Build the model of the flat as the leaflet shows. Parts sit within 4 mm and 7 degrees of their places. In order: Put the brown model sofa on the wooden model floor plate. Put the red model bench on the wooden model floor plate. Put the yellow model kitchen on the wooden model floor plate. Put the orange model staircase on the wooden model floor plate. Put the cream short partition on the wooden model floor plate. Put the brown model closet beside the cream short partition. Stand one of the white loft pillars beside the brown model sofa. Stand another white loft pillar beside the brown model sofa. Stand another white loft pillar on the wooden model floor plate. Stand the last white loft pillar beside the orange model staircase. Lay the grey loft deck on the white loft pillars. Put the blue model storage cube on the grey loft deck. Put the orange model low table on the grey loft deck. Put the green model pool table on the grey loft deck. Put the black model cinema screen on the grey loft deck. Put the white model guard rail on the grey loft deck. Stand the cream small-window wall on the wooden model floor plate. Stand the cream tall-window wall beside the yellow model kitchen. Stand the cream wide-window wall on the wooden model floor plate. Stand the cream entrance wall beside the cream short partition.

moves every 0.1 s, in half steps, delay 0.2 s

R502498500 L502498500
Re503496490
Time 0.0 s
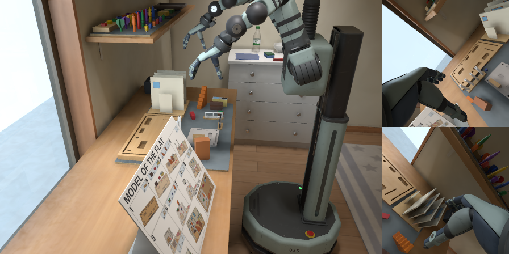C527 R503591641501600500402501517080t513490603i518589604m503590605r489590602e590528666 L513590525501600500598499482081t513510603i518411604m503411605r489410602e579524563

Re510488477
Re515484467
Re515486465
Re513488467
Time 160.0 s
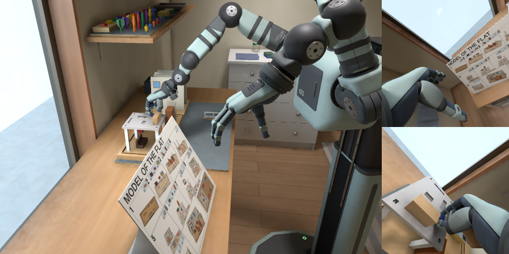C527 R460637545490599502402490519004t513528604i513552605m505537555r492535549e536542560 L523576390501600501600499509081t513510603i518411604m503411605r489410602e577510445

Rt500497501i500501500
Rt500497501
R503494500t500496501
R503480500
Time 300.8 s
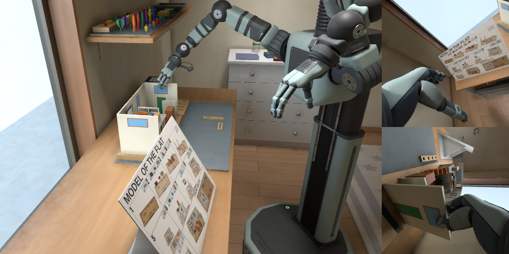C527 R463629612444583504485495401003t513532604i520547605m505548605r491534555e533545617 L557576423501600501594499534081t513510603i518411604m503411605r489410602e596510488

Rm500494497
Rt501513495i499493497r500500498
Rr500500498
hold
R504498498502500499500t501511496i499495498m499495498r500500498
R502498495504500498500t501508497i499496499m499496498r500501498
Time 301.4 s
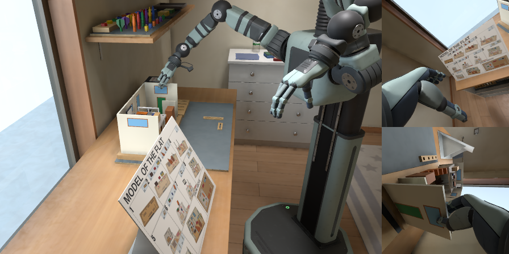C527 R463629612444583504485495401001t513533604i520547605m506547605r491534551e533545617 L557576423501600501594499534081t513510603i518411604m503411605r489410602e596510488

R502498490506500499500t500506498i500497499m499497499r500501498
R501500488506500499500t500504498i500498499m500498499
R502500490504500500500t500504499m500499499r500501500
R503500492t500503499i500499499r500500501
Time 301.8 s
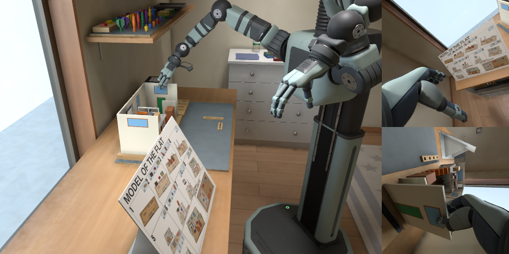C527 R462629610445583507485499401002t513533604i520548605m505548605r491535549e533544614 L558576423501600501594499534081t513510603i518411604m503411605r489410602e596510488

R501500493502500499500t500502500i500499500m500499500
R502498495t500501500i500499500m500499500
Rt501500500i499500500m500500501r500500499
Ri500501500m500501500
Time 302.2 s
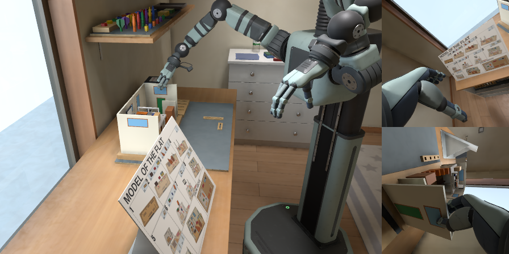C527 R462629609445583508485500401004t512532605i520548605m505548605r491535550e532543612 L558576423501600501594499534081t513510603i518411604m503411605r489410602e596510488

Rt500499500
Ri500502500m500501500
Rt500497500i500503500m500503500
Ri500502500
Rt500497500r500499503
Ri500501500r500499505
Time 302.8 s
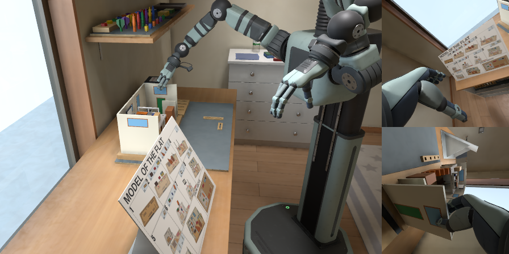C527 R462630609445583508485500401009t512529605i520551605m505551605r491535549e532543612 L557576423501600501594499534081t513510603i518411604m503411605r489410602e596510488

R502496499
R502486499t500499500r500500504
R504474498
R504460498
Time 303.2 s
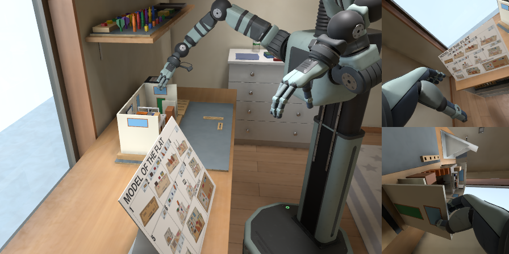C527 R462629609445583508485500401012t512527605i520552605m505552605r491534554e533543612 L557576423501600501594499534081t513510603i518411604m503411605r489410602e596510488

R504456498
R504468498
hold
hold
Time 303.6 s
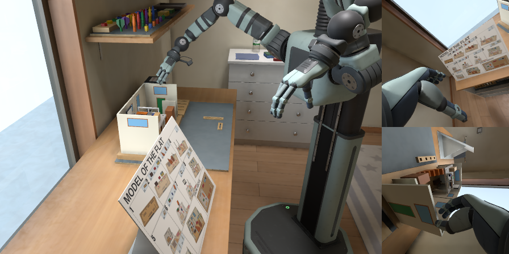C527 R462621609445583508485500401012t512527605i520552605m505552605r491534555e535538611 L558576422501600501594499534081t513510603i518411604m503411605r489410602e596510488

hold
hold
hold
R503498501
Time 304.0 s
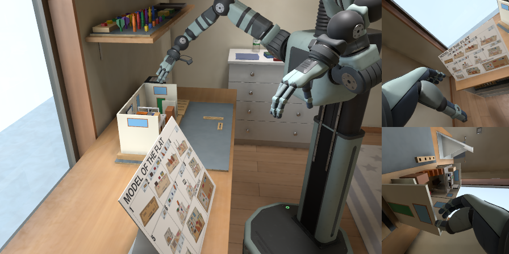C527 R462621609445583508485500401012t512527605i520552605m505552605r491534555e535538611 L557576423501600501594499534081t513510603i518411604m503411605r489410602e596510488

hold
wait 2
R519488497500504496500t500497500i500503500m500503500
R538478496499510489500t500493500i500507500m500507500
R562470493494518480500t500490500i500509500m500510500
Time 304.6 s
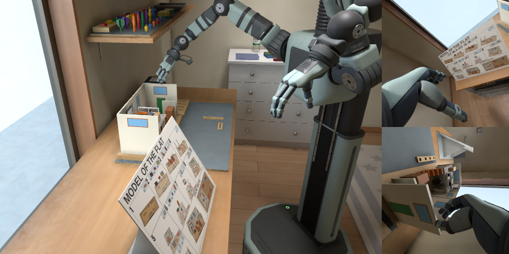C527 R462621609446583508485500401013t512527605i520552605m505552605r491534555e536537611 L557576423501600501594499534081t513510603i518411604m503411605r489410602e596510488

R581470492492524472500t501489500i500511500m500511500
R593472492491528469500
R598474494490530467500
R598478494488530468500t500498500
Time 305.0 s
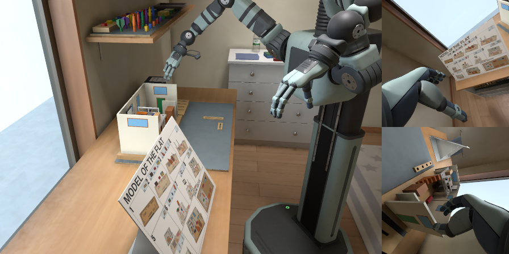C527 R477616608461592512470500405035t513516605i520563605m505563605r491534555e544525605 L558576422501600501594499534081t513510603i518411604m503411605r489410602e596510488

R597478495486528469500
R595480496483528471500
R588482495484526472500e534474487
R568486496487520480500e517486480
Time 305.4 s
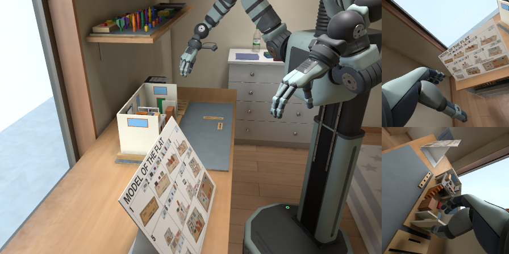C527 R499611607486599509450500414040t513513605i520566605m505566605r491534555e554515601 L558576422501600501594499534081t513510603i518411604m503411605r489410602e596510488

R546490498491514487500e508494485
R524494499
R509496500498502496500
hold
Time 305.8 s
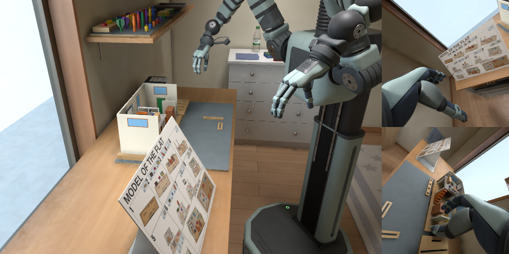C527 R512609607500600501438501422040t513513605i520566605m505566605r491534555e557513598 L558576422501600501594499534081t513510603i518411604m503411605r489410602e596511488

hold
hold
hold
hold
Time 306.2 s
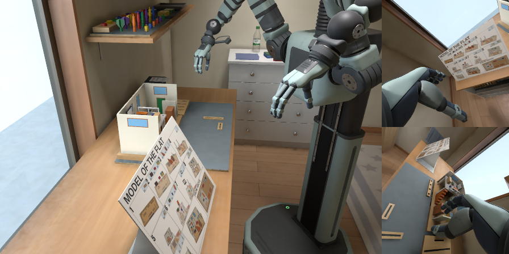C527 R512608607501600500438501422040t513513605i520566605m505566605r491534555e557513599 L558576423501600501594499534081t513510603i518411604m503411605r489410602e596511488

hold
hold
hold
hold
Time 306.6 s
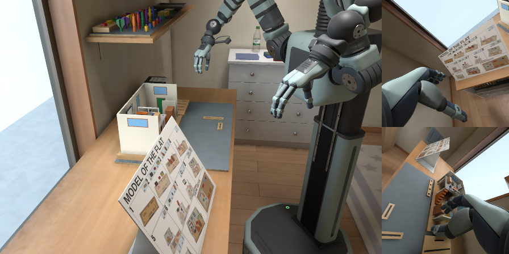C527 R512608607501600500438501422040t513513605i520566605m505566605r491534555e557513599 L558576422501600501594499534081t513510603i518411604m503411605r489410602e596511488

hold
hold
hold
hold
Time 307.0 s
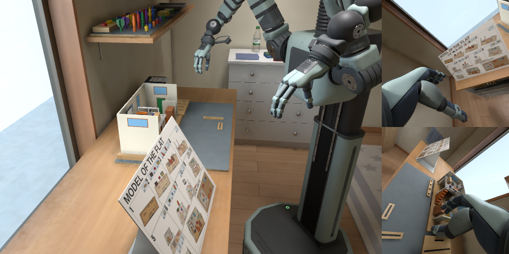C527 R512608607501600500438501422040t513513605i520566605m505566605r491534555e557513599 L558576422501600501594499534081t513510603i518411604m503411605r489410602e596511488

done
